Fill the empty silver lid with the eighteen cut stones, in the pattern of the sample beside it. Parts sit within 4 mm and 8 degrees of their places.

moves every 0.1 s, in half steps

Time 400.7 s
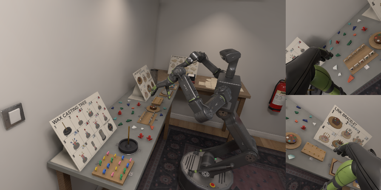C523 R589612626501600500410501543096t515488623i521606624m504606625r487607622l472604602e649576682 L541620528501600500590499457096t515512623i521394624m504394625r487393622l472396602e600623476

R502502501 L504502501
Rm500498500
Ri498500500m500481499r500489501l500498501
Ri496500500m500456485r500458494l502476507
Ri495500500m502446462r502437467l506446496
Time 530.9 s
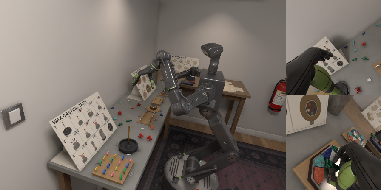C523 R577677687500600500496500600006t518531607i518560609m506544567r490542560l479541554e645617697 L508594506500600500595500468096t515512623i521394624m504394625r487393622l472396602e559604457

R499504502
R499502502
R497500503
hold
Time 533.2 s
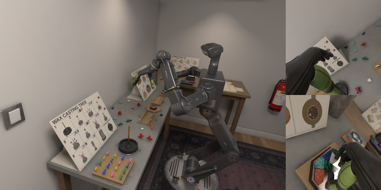C523 R575673686500600500492500600023t516520607i516574608m506543574r490540566l478539560e644617697 L508594506500600500595500468096t515512623i521394624m504394625r487393622l472396602e559604457

R448470434502462487500e431496493
R434482417504452484500
R429492406506446484500
R430500402508444485500
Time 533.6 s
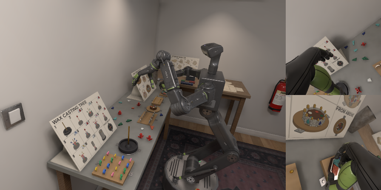C523 R561668669511599505458500591024t516519607i516574608m506543574r490540566l478539560e626618693 L508594506500600500595500468096t515512623i521394624m504394625r487393622l472396602e559604457

R432500401511444487500
R434500400511444487500e405494452
R434502400513446488500e408486447
R431502403514446490500
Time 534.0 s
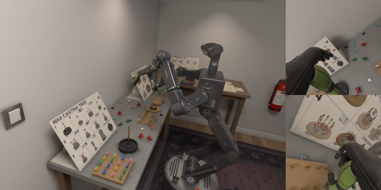C523 R546668648517597520424500565024t516519607i516574608m506543574r490540566l478539560e604618682 L508594506500600500595500468096t515512623i521394624m504394625r487393622l472396602e560604457

R425500407514446490500
R421498413516446491500
R415500422517448495500
R408504433516448497500e447480438
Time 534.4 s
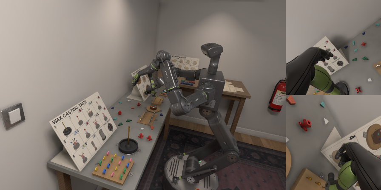C523 R528668629512592538404500529024t516519607i516574608m506543574r490540566l478539560e588616667 L508594506500600500595500468096t515512623i521394624m504394625r487393622l472396602e559604457

R401510452515448500500e460480449
R395516476511452501500e471490458
R392522500507456502500e483500471
R394530522501460502500e487508477
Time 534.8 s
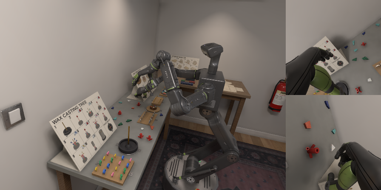C523 R504670622497587549400501493024t516519607i516574608m506543574r490540566l478539560e581614657 L508594506500600500595500468096t515512623i521394624m504394625r487393622l472396602e559604457

R404532534497468503500e493510481
R418532540497474503500
R438532537497482503500
R462532526497490503500
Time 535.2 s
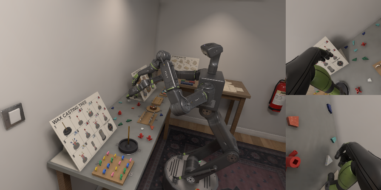C523 R484677629488588546404501473024t516519607i516574608m506543574r490540566l478539560e578618651 L508594506500600500595500468096t515512623i521394624m504394625r487393622l472396602e559604457

R482526518496494501500
hold
R502504506
hold
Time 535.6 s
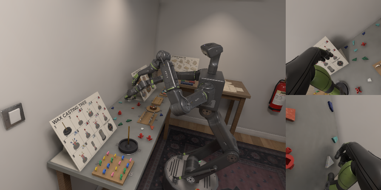C523 R482681630486588545405501470024t516519607i516574608m506543574r490540566l478539560e578620650 L508594506500600500595500468096t515512623i521394624m504394625r487393622l472396602e559604457

hold
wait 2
R503502503
R506502505
hold
